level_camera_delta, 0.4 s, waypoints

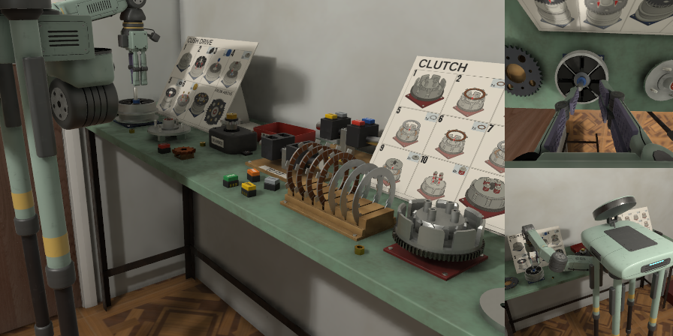R -365 211 1542, 0 100 0, 62 0 -79, 35. Base. Camera 356, 0 31 95, 100 -1 0

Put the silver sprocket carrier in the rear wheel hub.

R591491370500525500514 B500500500
